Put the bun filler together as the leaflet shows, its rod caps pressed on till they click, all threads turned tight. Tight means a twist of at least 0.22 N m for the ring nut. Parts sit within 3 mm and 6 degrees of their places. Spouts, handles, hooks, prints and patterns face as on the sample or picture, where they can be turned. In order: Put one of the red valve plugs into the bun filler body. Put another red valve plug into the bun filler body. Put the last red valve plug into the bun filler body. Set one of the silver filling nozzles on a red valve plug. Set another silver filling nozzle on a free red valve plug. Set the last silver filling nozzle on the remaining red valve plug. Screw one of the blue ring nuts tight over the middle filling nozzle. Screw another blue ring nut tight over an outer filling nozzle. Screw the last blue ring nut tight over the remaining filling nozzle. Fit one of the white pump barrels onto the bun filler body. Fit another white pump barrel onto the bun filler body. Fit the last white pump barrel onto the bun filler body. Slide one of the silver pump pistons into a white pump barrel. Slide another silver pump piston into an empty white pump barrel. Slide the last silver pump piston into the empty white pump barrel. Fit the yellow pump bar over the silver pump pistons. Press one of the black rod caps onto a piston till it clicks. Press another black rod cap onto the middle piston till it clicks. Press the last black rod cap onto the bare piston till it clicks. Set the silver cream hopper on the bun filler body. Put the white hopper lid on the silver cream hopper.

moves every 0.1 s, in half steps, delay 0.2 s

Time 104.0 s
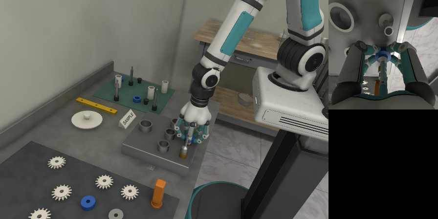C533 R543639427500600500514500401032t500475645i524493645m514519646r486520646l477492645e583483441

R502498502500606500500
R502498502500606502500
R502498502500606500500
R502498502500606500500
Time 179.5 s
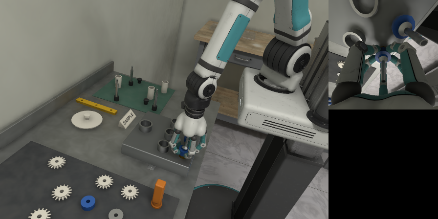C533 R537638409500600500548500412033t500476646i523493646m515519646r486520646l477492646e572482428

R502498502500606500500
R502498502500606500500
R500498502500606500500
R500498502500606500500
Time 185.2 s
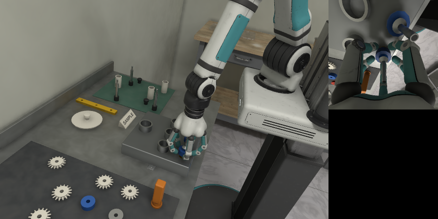C533 R536639409500600500574500433047t500468647i530490646m519525646r482526647l471490646e572482428

R500498502500398500500t500503500i499500501r501498500l500501501
R500498502500410500500t500506500i496501501m498497501r503496500l503502501
R502498502500428500500i496502500r503496500l504502500
R502498502500458500500t500506500i494502500m497497501r503496500l505502500
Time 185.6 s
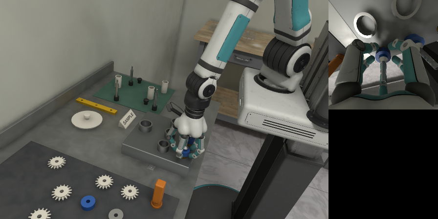C533 R536638409500600500600500507042t500472647i529490647m518524647r483523647l472491647e572482428

R502500502500490500500i494502500m496495500r503495500l505502500
R502500502500526500500t500501500i495502500m496495500r500499500l505501500
R502500502500558500500t500500499m498497499l500500499
R502500502500584500500t500511495i488504494m492490494r508489494l512503494
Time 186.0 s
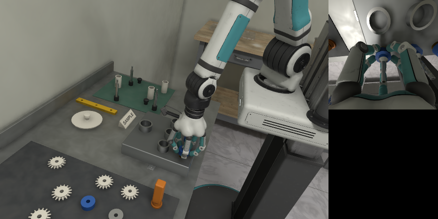C533 R536638409500600500599500511037t500474648i524492648m516521648r485522648l475492647e572482428

R502500502500598500500t500519490i478508487m486482487r514480487l522506487
R502500502500604500500t500524487i471510481m481476481r519474481l530509482
R502498502500606500500
R502498500500606500500i473510482l529507482
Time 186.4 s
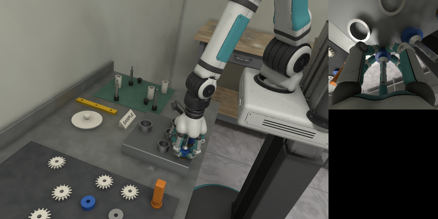C533 R537639409500600500578500438033t500476646i522492646m515519646r485520646l476493646e571482428

R502498500500606500500
R502498500500606502500m481478482r517475482l529506483
R500498500500606502500
R500498502498606500500
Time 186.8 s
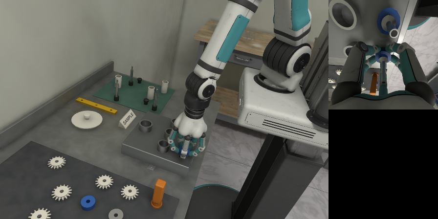C533 R537639409500600500511500401033t500476646i522492646m515519646r485520646l476493646e571482428

R500498502498606500500
R500498502500606500500
R500498502500606500500
R500498502500606500500
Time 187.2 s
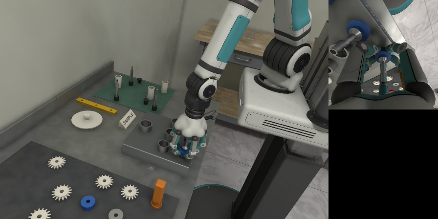C533 R537639409500600500437500422033t500476646i522492646m515519646r485520646l476493646e571482428

R500498502500606500500
R500498502500606500500t500522488m480478483l529506483
R500498502500606500500
R501498504500606500500
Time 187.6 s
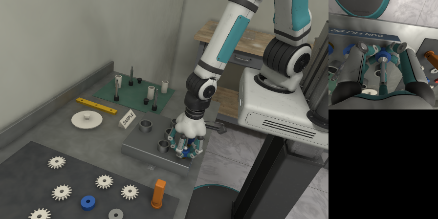C533 R537639409500600500402500480033t500476646i522492646m515519646r485520646l476493646e571482428

R501498504498606500500
R501498504500606500500
R501498504500606500500
R503498503500606500500
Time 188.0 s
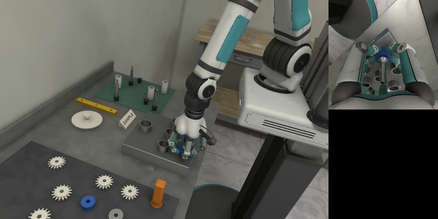C533 R536639409500600500422500563033t500476646i522493646m515519646r485520646l476493646e571482428

R503498503500606500500
R503498503500606500500m480479482l529505482
R503498503500606500500
R503498503500604500500
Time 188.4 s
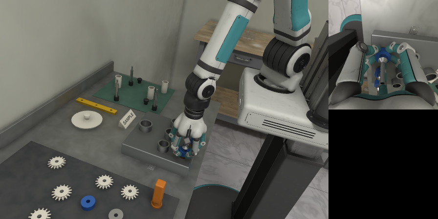C533 R536639409500600500480500598033t500476646i522493646m514520646r485520646l476493646e571482428

R503498503500602500500t500517492i479507488m484483488r514480487l523505488
R505498503500590500500t500506498i492503497m495494497r505493497l508502497
R504498501500572500500t500499500i501500500m501500500r500501500l500501500
R502498502502542500500l499500500
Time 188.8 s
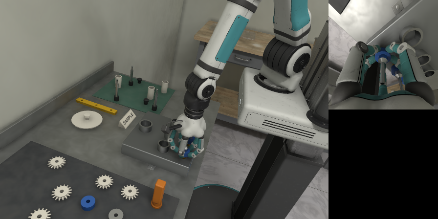C533 R536639409500600499556501583034t500475647i523492647m515520647r485520647l475492647e571482428

Rt500500499i500500499m500501499
R502498502500502500500t500500499i500500499r499500499l500499499
Rt500498499i502500499m500503499r498502499l498499499
Rt500494500i506499500m502505500r496504500l495497500
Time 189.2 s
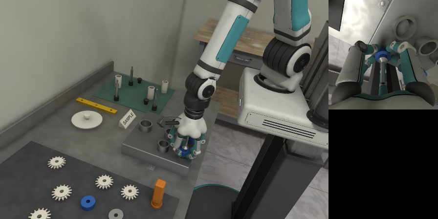C533 R536639409500600500566500575038t500473647i525491647m516521646r484522647l474492646e571482428

Rt500494500i506499500r498504500
Rt500497500i504499500r499502500l497499500
Rm501501500l499500500
R502500502500496500500l501500500
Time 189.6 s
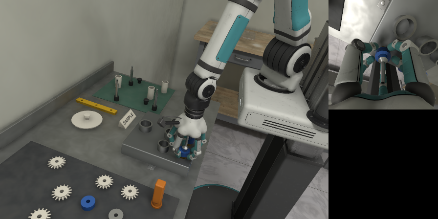C533 R537639409500600500566500575048t500468647i530490646m518526646r481525646l469490646e571482428

R502500502500472500500
R502498502500444500500
R500498502500418502500
R500498502500402500500
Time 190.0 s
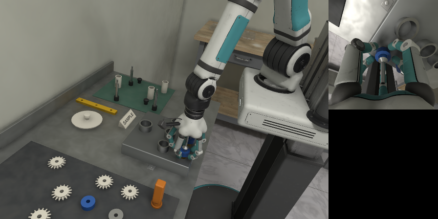C533 R537639409500600500549500587047t500468646i530490646m519526646r481525646l470490646e571482428

R502498500500394500500
R502498500498394500500
R502498502500394500500
R501498504500394500500
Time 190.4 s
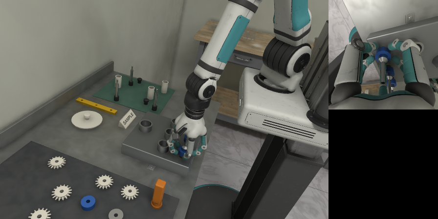C533 R537639409500600500476500597047t500468646i530490646m519526646r481525646l470490646e571482428

R500498502500392500500
R502500502500394500500
R502500502500394500500
R502498502500394500500
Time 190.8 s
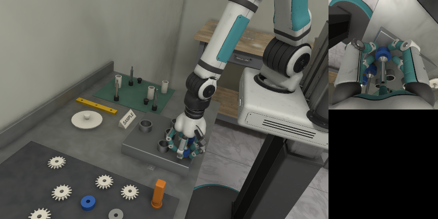C533 R536639409500600500414500551047t500468646i530490646m519526646r481525646l470490646e571482428

R502498502500394500500
R502498502500394500500
R500498502500392500500
R500498502500392500500
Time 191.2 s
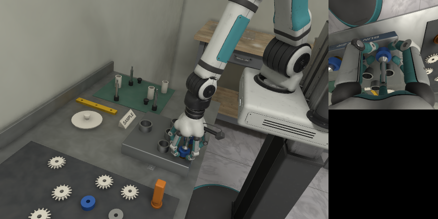C533 R537639409500600500406500465047t500468646i530490646m519526646r481525646l470490646e571482428

R502498500500394500500
R502500500500398500500t500501500i499500500m500499500r501499500l501501500
R502500502500410500500t500505500i496501500m498496500r503497500l504502500
R500498502500426500500
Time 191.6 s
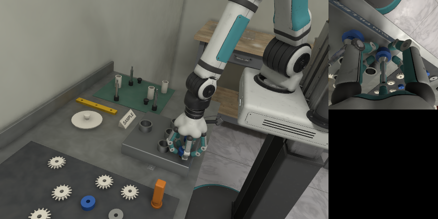C533 R537639409500600500450500413047t500468646i530490646m519526646r482525646l470490646e571482428

R500498502500458500500t500505500i496501500m497497500r502497500l504501500
R502498502500486500500t500505500i496501500m497497500r502496500l504501500
R502498502t500505500i496501500m497497500r502496500l504501500
Rt500499500i496502500m501500500r499500500l501500500
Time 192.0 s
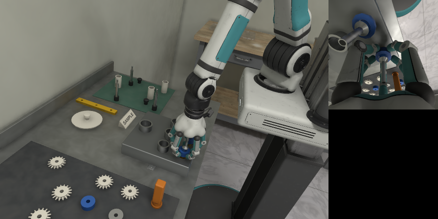C533 R537639409500600500482500402038t500474647i526491646m516522647r484522646l475492647e571482428

Rt500502499i499501499m499498499r501499499l502501499
Rt500517491i479507488m486481488r514481488l522507488
R500500502500506502500t500530481i463512472m476467472r524467472l538512471
R500498502500542502500t500534476i458514465m473464464r527463464l543514463
R502498502500582500500t500535475i457514462m472463461r527463461l544513461
R500498502500602500500t500536473i456515459m470463458r528461458l546512458
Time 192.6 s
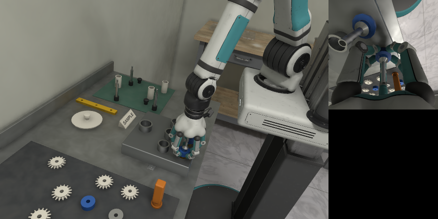C533 R537639409500600500470500405032t500477646i522492645m516519646r486520646l477494646e571482428

R500496502500604500500i456515458m470463457r528461456l547511456
R500496500500604500500m469463457l546511457
R500496502500604500500r527461457
R500496502500604500500
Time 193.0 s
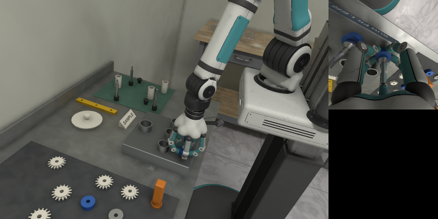C533 R537639409500600500418500443032t500477645i522492645m516519645r486520645l477494645e571482428

R500496502498604500500
R500496502500604502500
R500496502500600502500
R500496502500580500500
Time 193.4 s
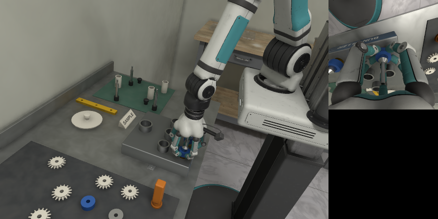C533 R537639409500600500401500517032t500477646i522492645m516519645r486520645l477494645e571482428

R500496502500556500500i456516458m469464457l547511457
R500496502500546500500
R501496504500542500500
R501496504500542500500
